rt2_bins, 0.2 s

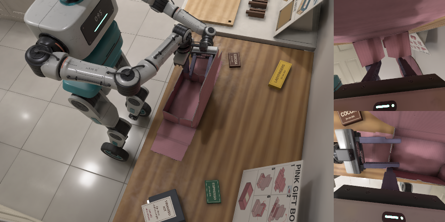R 437 116 88, 0 8 -100, -1 -100 -8, 0. L 502 103 87, 13 -99 -3, 99 13 6, 62. Base. Camera 759 -615 1133, -27 41 -87, 92 38 -10

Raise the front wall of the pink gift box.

0 128 129 130 128 128 127 187 128 128 128 128 128 128 128 128 128 128
